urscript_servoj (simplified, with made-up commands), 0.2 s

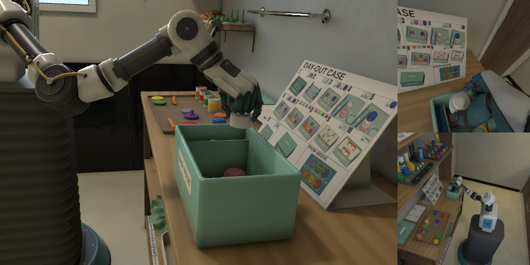R joints 43 45 82 32 -81 42, 586 -546 962, 24 24 -94, 72 -70 0, 29, tips 15 16 124, 15 75 125, 7 45 63, -10 43 56, -22 42 51. Torso joints 274. Base. Camera 288 -1250 1186, 26 91 -34, 97 -26 4
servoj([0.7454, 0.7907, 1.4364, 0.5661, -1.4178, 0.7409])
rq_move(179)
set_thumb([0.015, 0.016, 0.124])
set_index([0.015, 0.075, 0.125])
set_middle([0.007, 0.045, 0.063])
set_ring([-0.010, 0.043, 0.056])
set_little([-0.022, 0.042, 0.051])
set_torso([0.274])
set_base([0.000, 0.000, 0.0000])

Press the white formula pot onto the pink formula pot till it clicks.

servoj([0.7451, 0.7908, 1.4372, 0.5652, -1.4185, 0.7412])
rq_move(219)
set_thumb([0.017, 0.035, 0.121])
set_index([0.017, 0.058, 0.122])
set_ring([-0.010, 0.044, 0.056])
set_little([-0.021, 0.041, 0.051])
set_base([0.001, -0.001, -0.0178])
